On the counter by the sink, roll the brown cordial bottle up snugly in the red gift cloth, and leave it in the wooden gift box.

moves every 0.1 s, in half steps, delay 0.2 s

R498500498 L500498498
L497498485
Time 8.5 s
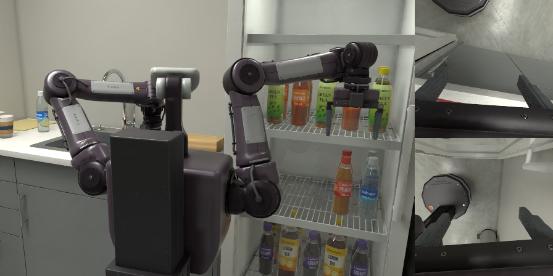C514 R599561500500600500596500473110e523522495 L453608578500600500404500527110e391535533

L490500468
L483498442e471500462
L475498418e457506449
R501498496 L471498405e452512442
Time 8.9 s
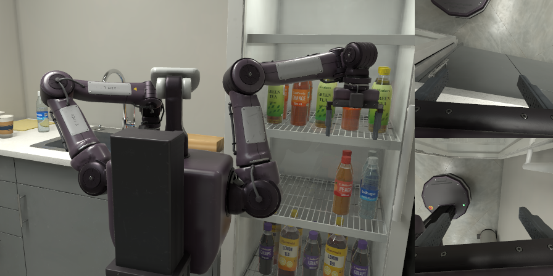C514 R599561500500600500596500473110e523522495 L451609571500600500404500527110e387535529

L473500407e454516442
L480500425e465514451
L487500451e479508461
L493500474e491502474
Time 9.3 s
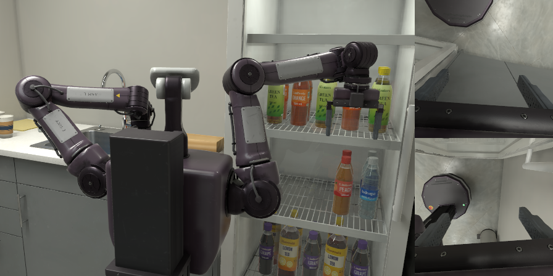C514 R599561500500600500596500473110e523522495 L445608552500600501404500527110e376539516

L498500489
L499498496
hold
hold
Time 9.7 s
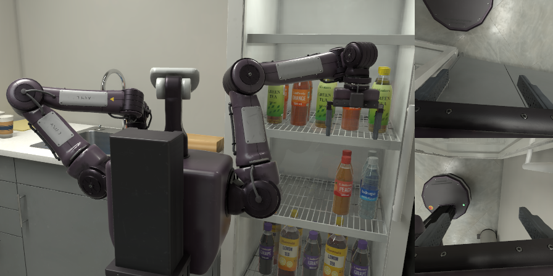C514 R599561500500600500596500473110e523522495 L444609549500600500404500527110e375539513

hold
hold
L501498496
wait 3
R498496498 L498496498
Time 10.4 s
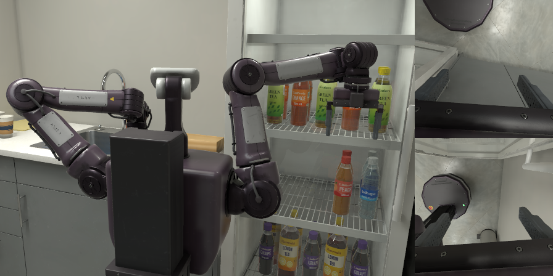C514 R599561500500600500596500473110e523522495 L444608548500600500404500527110e375539513

R498488498e500488500 L500486498e500486500
R500476498e502472500 L500474498e502472502
R501464496e504462501 L500464498e501462504
R501456496e500460502 L498458498e502458500
R498448498e497462506 L498448498e503456496
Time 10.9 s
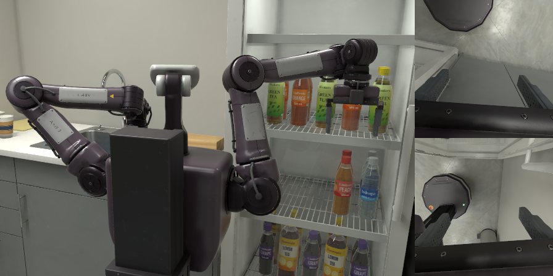C514 R599557500500600500596500473110e523517495 L444604548500600500404500527110e375534513

R498448498e497462506 L500448498e503456496
R500456498e500460502 L500456498e502458500
R500460498e502460502 L500460498e502458500
R500462498e502460500 L500462498e500460502
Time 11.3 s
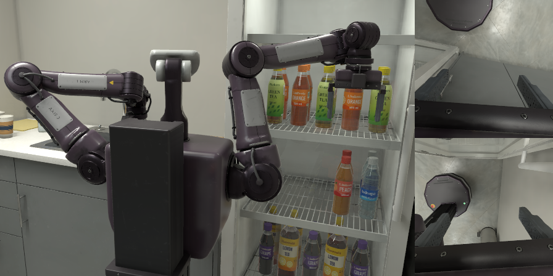C514 R599546500500600500596500473110e523508496 L444593548500600500404500527110e375524512

R500460498e502460500 L500462498e500460502
R498458498e500460500 L498460498e502460502
R498458498e500460502 L498458498e502458500
R498460498e502460502 L500458498e502458500
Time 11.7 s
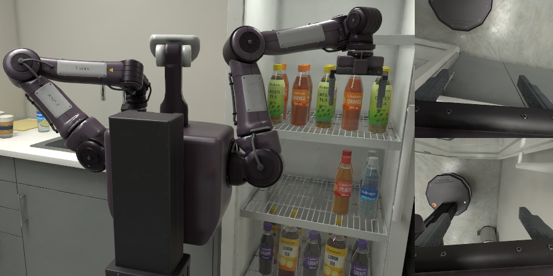C514 R599537500500600500596500473110e523499496 L444585549500600500404500527110e375515512

R500460498e502460500 L500460498e502458502
R500462498e502460500 L500462498e499460504
R501462496e502460500 L501462496e500460502
R501460496e502460502 L501458496e502460500
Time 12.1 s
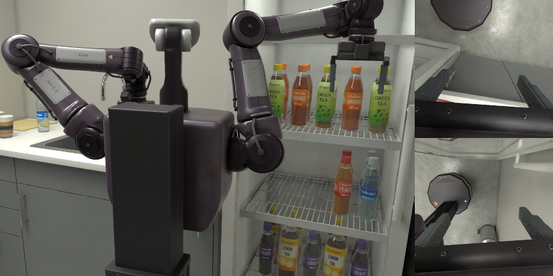C514 R599528500500600500596500473110e523490496 L444576549500600500404500527110e375506512

R498458498e502462502 L498458498e502460500
R498462498e502460500 L498462498e500460502
R500470498e505456497 L500470498e499462508
R500480498e507468495 L500480498e499472508
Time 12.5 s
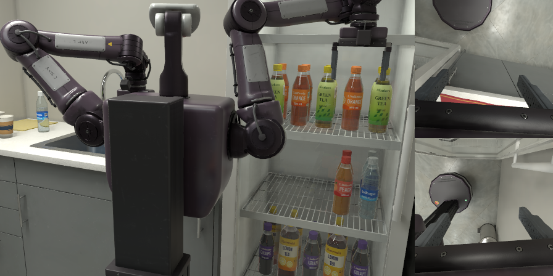C514 R599519500500600500596500473110e523482496 L444567548500600500404500527110e375498512

hold
hold
hold
hold
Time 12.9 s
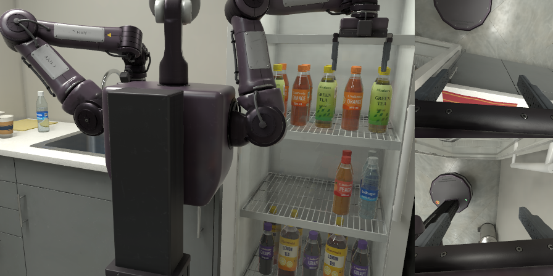C514 R599516500500600500596500473110e523477495 L444564548500600500404500527110e375494513

hold
B500501497
B499503491
B497505482
B496508473
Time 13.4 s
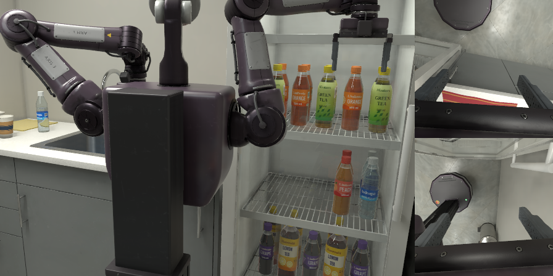C514 R599516500500600500596500472110e523477494 L445564549500600500404500528110e375494514

B496510464
R497498495 B495513456
B494515448
B493517441
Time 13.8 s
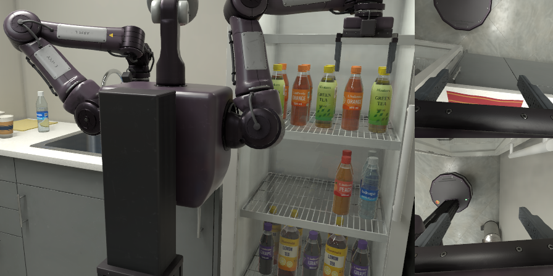C514 R597516487500600500593500463110e521477488 L448564551500600500407500537110e375494524

B493519435
B492520431
B492521427
B491522423
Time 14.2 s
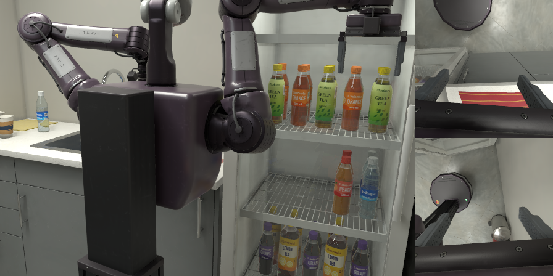C514 R590516464500600500585500447110e515477479 L455564554500600500415500553110e379494542

B491523422
B491524421
B492524420
B492523421
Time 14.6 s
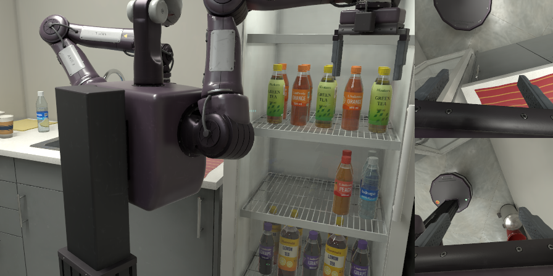C514 R575516437500600500570500428110e505477469 L465564556500600500430500572110e389494562

B492522424
B492521428
B492520432
B492518437
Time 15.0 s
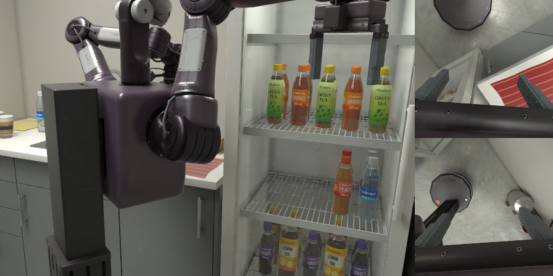C514 R554516414500600500551500414110e494477462 L476564556500600500450500586110e403494580

B493516442
B494514449
B495513457
B496510466
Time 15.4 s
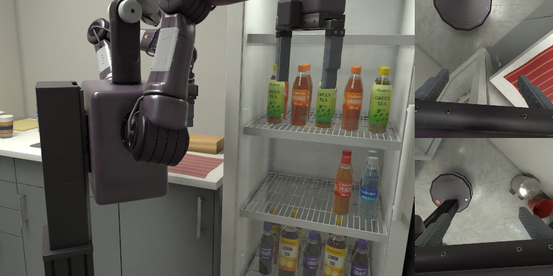C514 R533516400500600500533500406110e484477458 L483564554500600500467500594110e416494591

B497507473
B498505482
B499503492
hold
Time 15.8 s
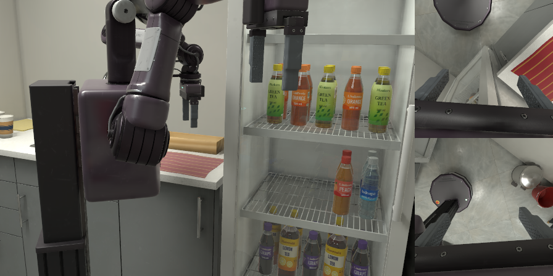C514 R522516394500600500524500403110e479477457 L487564552500600500476500597110e423494595

hold
hold
hold
hold
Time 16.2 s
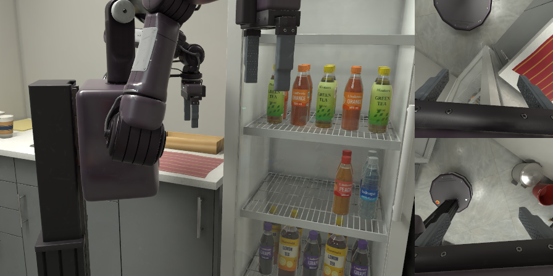C514 R521516394500600500523500403110e479477457 L488564552500600500477500597110e423494595

L504504523504510499500
L511508549509520496500
L518512575513532494500e479490484
L525516594518542493500e477490481
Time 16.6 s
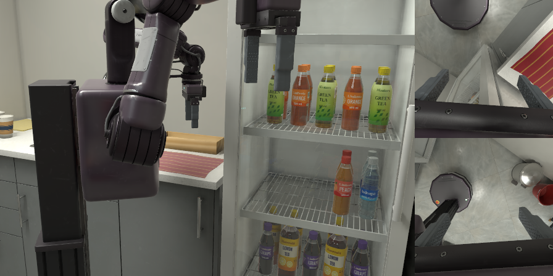C514 R521516393500600500523500403110e479477457 L489565557501600503484497599110e422494595

L527518605522546492500
L528520609524548492500
L528520609525550495500
L528522607529550497500
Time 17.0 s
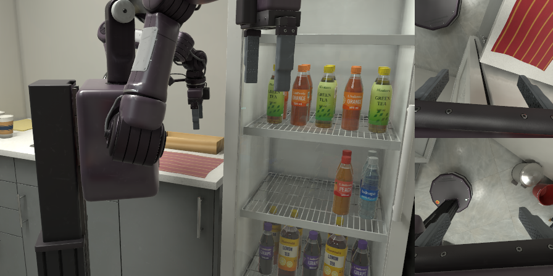C514 R521516394500600500523500403110e479477457 L495569579509598515518483597110e418495594

L531522606533552500500
L531524606535554500500
L531524606536554503500
L531526604540554505500
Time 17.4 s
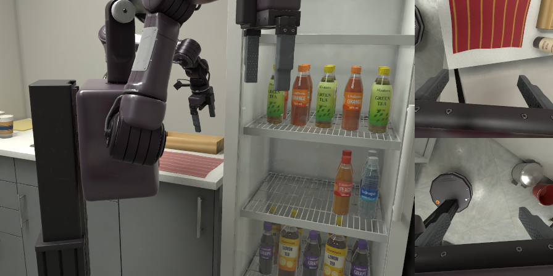C514 R521516394500600500523500403110e479477457 L502574603519593531553464577110e417498597

L530526597541556508500
L530526591543554510500
L529528585544552513500
L528528579546550517500
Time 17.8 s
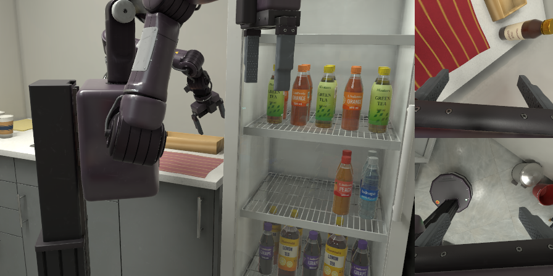C514 R521516394500600500523500403110e479477457 L509581625529583547580452535110e419501600

L527528572547548519500
L526528566549546520500
L523528559551544522500
L521530551550540524500
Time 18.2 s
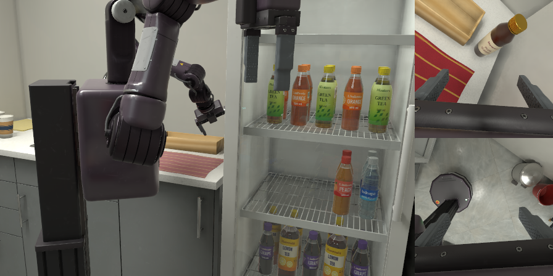C514 R521516394500600500523500403110e479477457 L515587642538569562591461487110e423503603

L520530545550538524500
L520526536547534523500
L514518525537524517500
L508510514524514511500
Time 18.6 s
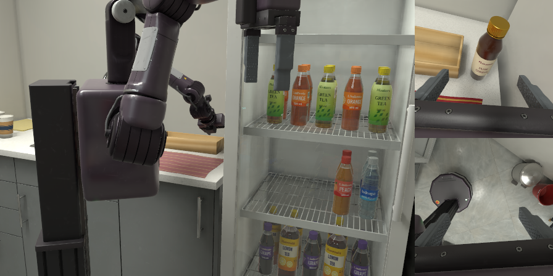C514 R521516394500600500523500403110e479477457 L520594653546552572587490452110e431504606

L503504505511508504500
hold
L498498498500500500500
hold
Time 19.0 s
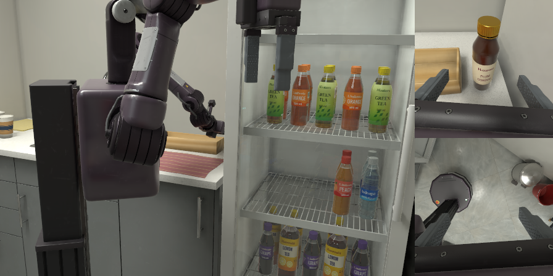C514 R521516394500600500523500403110e479477457 L521596655548547574584500445110e435504606

hold
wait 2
L499496496
Le507498497
L499496496
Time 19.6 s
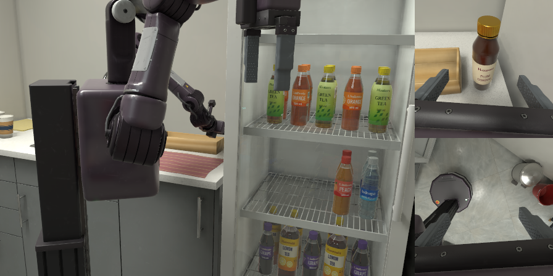C514 R521516394500600500523500403110e479477457 L521596655548547574584500446110e435505606

hold
hold
hold
L506504511500500500491
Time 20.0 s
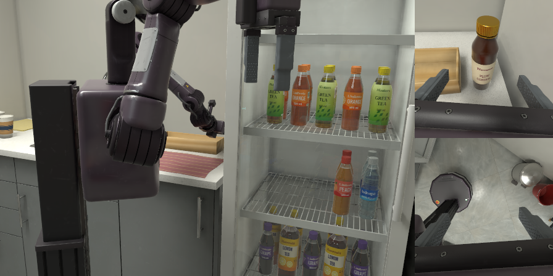C514 R521516394500600500523500403110e479478457 L522596655548547574584500446110e435504606

L515510527
L523516539
L528518544
L525520541
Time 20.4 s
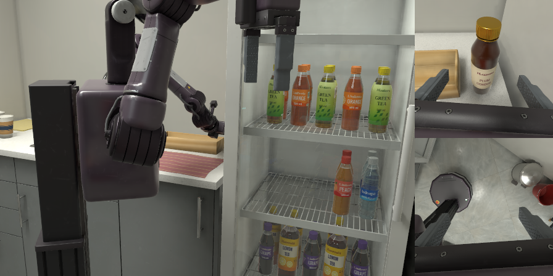C514 R521516394500600500523500403110e479478457 L525598660548547574584500446109e438508608

L520518534500500500491
L516514525
L511508516500500500491
L505502507
